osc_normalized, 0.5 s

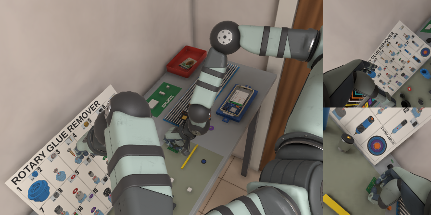R 483 -3 -1, 1 2 -100, 100 -3 1, 4, tips 15 28 91, 15 52 92, 5 37 63, -8 34 56. L 468 294 329, 0 0 -100, -100 0 0, 81, tips 13 10 103, 18 -89 104, 3 -89 105, -11 -90 102. Base. Camera 90 513 879, 45 -54 -71, -83 -54 -11

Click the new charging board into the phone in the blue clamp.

[-0.006, 0.016, -0.017, -0.004, -0.001, -0.001, 0.88, -0.007, -0.006, -0.001, 0.001, 0.000, -0.002, 0.000, 0.000, 0.000, 0.000, 0.000, 0.000, -0.002, 0.001, 0.001, 0.000, 0.000, 0.000, -1.00, 0.000, 0.000, 0.000, 0.000, 0.000, 0.000, 0.000, 0.000, 0.000, 0.000, 0.000, 0.000, 0.000, 0.000, 0.000]
